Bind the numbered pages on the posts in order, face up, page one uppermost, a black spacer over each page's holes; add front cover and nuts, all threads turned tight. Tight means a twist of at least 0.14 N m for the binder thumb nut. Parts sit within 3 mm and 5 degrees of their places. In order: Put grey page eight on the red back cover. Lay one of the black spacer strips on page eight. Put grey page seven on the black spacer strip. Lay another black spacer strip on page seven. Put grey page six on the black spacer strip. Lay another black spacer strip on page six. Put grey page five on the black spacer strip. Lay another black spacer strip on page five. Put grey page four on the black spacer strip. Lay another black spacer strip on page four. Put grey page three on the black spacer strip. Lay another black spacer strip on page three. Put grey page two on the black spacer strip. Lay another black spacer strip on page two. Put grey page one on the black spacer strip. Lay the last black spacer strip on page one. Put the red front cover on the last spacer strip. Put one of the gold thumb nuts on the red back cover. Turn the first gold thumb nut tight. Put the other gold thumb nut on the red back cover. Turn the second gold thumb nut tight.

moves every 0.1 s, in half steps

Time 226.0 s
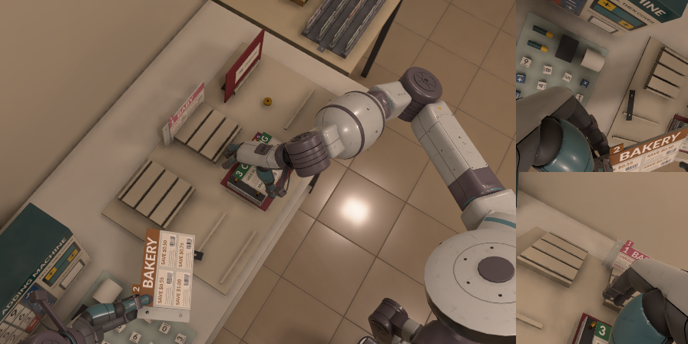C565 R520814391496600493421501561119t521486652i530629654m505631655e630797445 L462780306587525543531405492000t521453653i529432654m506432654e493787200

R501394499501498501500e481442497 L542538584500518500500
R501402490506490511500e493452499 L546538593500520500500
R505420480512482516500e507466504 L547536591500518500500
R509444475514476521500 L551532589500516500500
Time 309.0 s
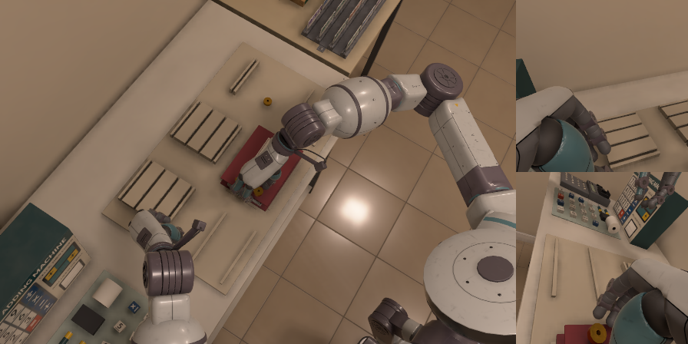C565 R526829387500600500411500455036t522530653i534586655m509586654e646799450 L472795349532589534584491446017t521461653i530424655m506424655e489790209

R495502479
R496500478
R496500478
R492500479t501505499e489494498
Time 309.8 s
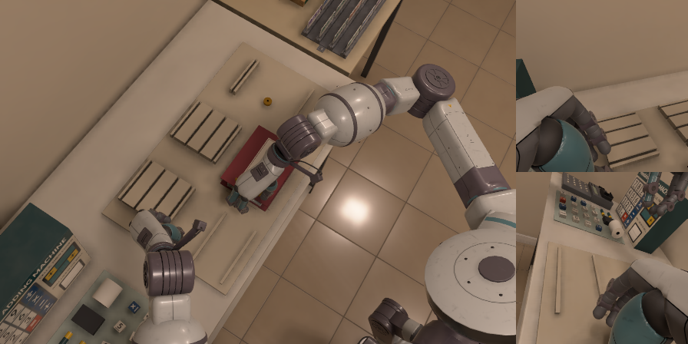C565 R522829379500600500411500455040t525526654i534586655m509586654e640799448 L472795349532589534584491446017t521461653i530424655m506424655e489790209

R478500504t496510498
R479500508t494506499
R482500514t492504499
R487500518t491499500
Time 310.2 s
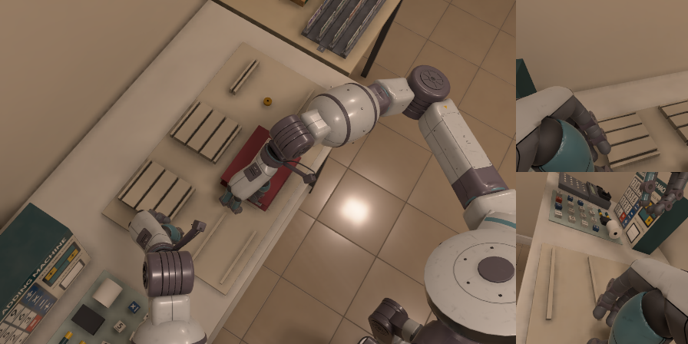C565 R518829380500600500411500455027t525539652i534586655m509586654e636799447 L472795349532589534584491446017t521461653i530424655m506424655e489790209

R490500520t492495501
R495500523t493492501
R501502523t495490502
R507502522t497488502
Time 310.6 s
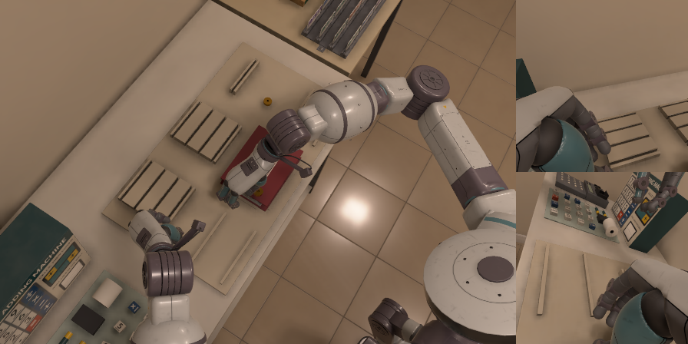C565 R517829383500600500411500455027t518539651i534586655m509586654e637799447 L472795349532589534584491446017t521461653i530424655m506424655e489790209

R512502519t499486502
R515502516t501487502
R518502510t503488502
R520500505t505493501
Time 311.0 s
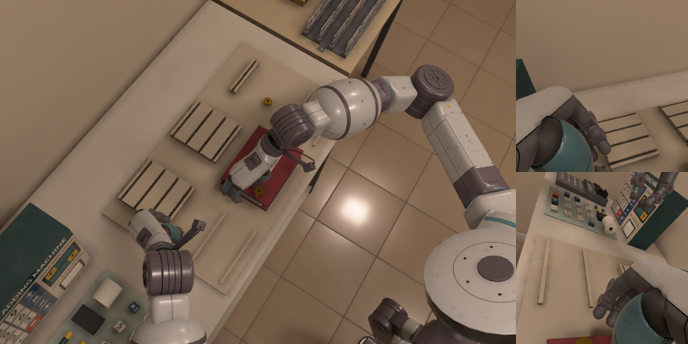C565 R519829387500600500411500455041t516526654i534586655m509586654e640800448 L472795349532589534583491446017t521461653i530424655m506424655e489790209

R520500499t505497500e517496505
R518500495t505500500e513492504
R514500491t504503500
R511500488t503504500
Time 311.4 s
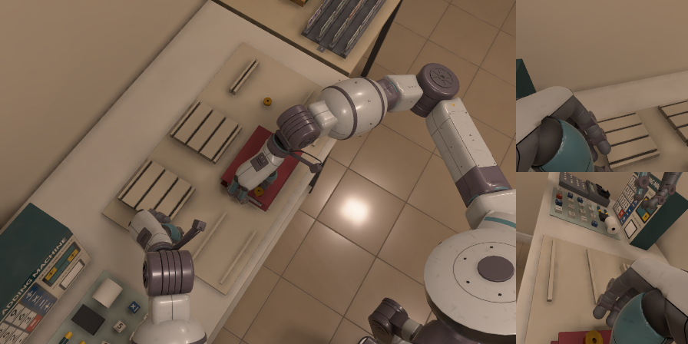C565 R523829386500600500411500455044t521522654i534586655m509586654e644799449 L472795349532589534584491446017t521461653i530424655m506424655e489790209

R508500485t502505500
R505500483t502506500
R500500482t501507499
R495500482t501508499
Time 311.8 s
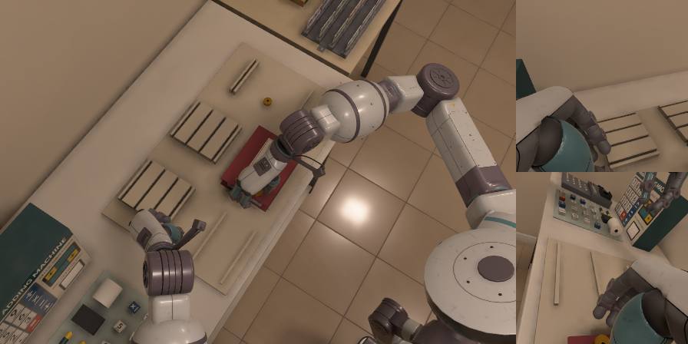C565 R524829383500600500411500455042t522524654i534586655m509586654e643799449 L472795349532589534583491446017t521461653i530424655m506424655e489790209

R489500482t501509499
R484500485t500510499
R480500490t499511498
R479500497t497511498
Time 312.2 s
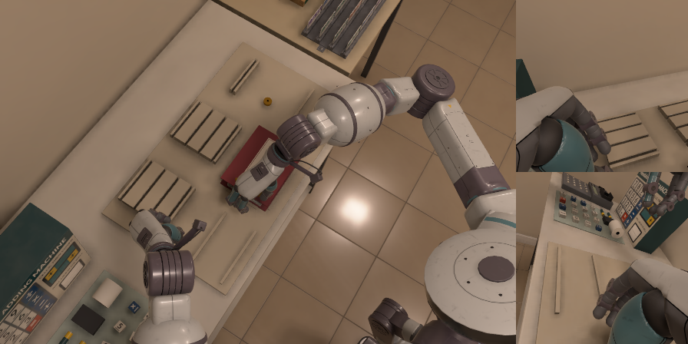C565 R523829380500600500411500455040t525526654i534586655m509586654e640799448 L472795349532589534584491446017t521461653i530424655m506424655e489790209

R479500502
R481500507t494504499
R481500512t492503499
R484500518t491499500
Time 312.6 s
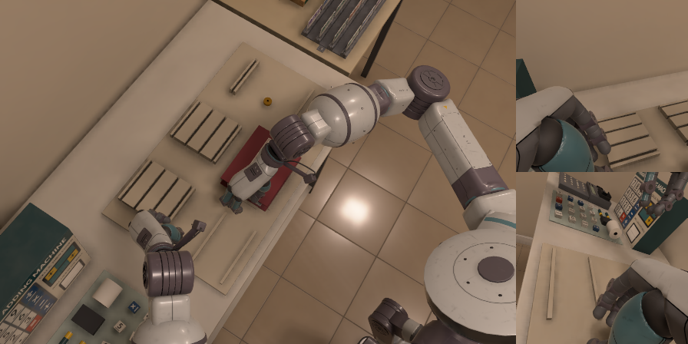C565 R518829380500600500411500455028t525538652i534586655m509586654e637799447 L472795349532589534584491446017t521461653i530424655m506424655e489790209

R488500522t492496500
R494502524t493493501
R501502523t495490501e510496504
R505502521t497488502e514494505
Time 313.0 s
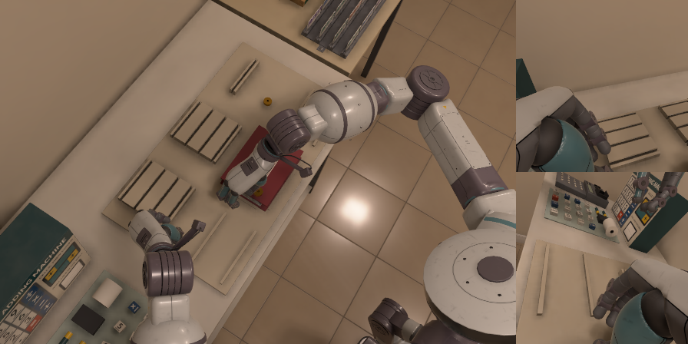C565 R517829384500600500411500455027t518539651i534586655m509586654e637799448 L472795349532589534584491446017t521461653i530424655m506424655e489790209

R511502518t499487502
R515502516t501488502
R518502510t504489502
R519500506t505492502
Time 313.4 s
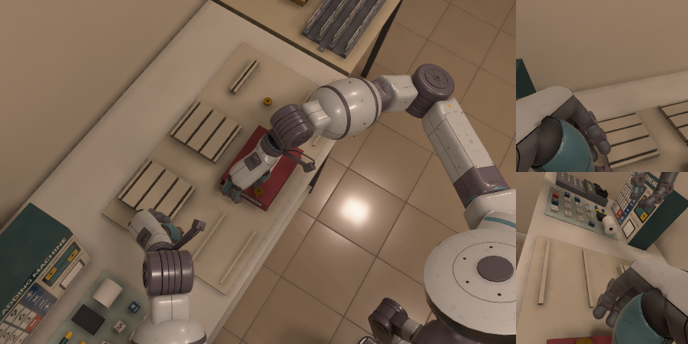C565 R519829387500600500411500455039t516527653i534586655m509586654e640799449 L472795349532589534583491446017t521461653i530424655m506424655e489790209

R520500499t506496501
R518500495t505500500
R514500491t504502500
R511500488t503504500
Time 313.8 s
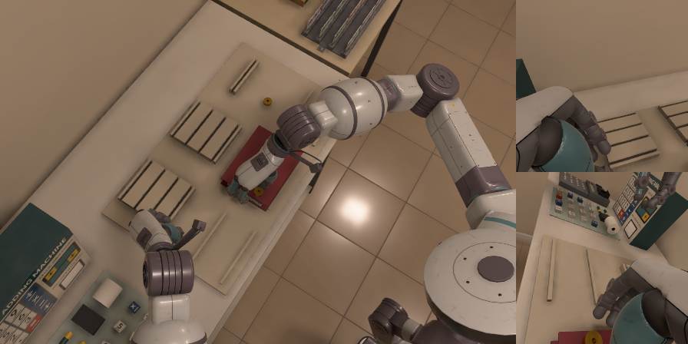C565 R523829386500600500411500455043t521523654i534586655m509586654e644799449 L472795349532589534583491446017t521461653i530424655m506424655e489790209

R509500484t503505500
R505500483t502506499
R500500482t502507499
R495500482t501508499
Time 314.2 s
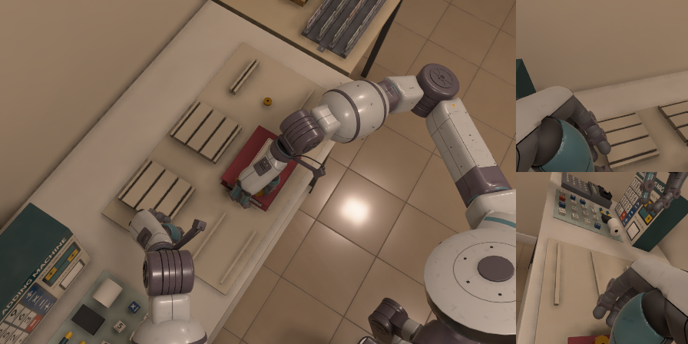C565 R524829383500600500411500455042t523524654i534586655m509586654e643799449 L472795349532589534584491446017t521461653i530424655m506424655e489790209

R488500484t500509499
R484500485
R481500491t498510499
R479500497t496509498
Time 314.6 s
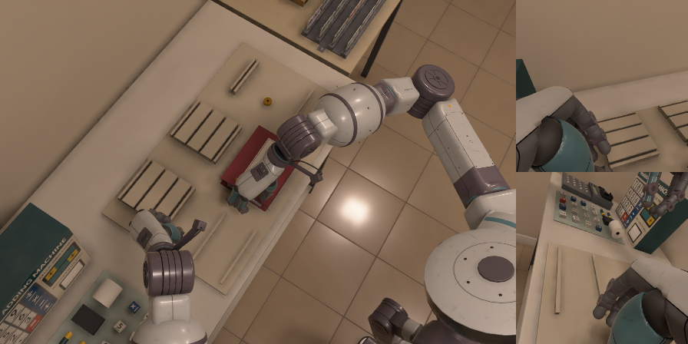C565 R522829380500600500411500455038t526528654i534586655m509586654e640799448 L472795349532589534584491446017t521461653i530424655m506424655e489790209

R479500502t495508498
R479500508t493504499
R479500514t492502500e493494499
R484500518t491498500
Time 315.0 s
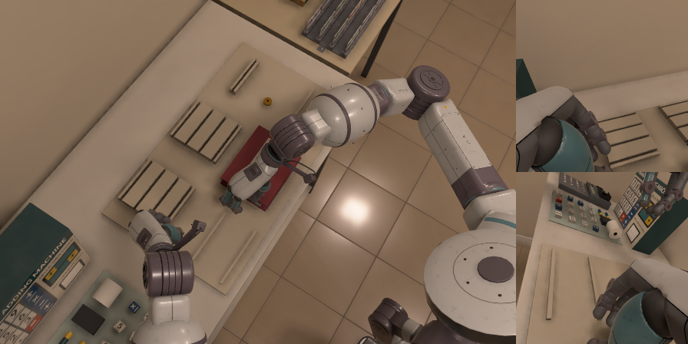C565 R518829380500600500411500455028t525538652i534586655m509586654e637799447 L472795349532589534584491446017t521461653i530424655m506424655e489790209

R490500520t492495500
R495502523t493492501
R501502523t495490501
R505502521t497488502
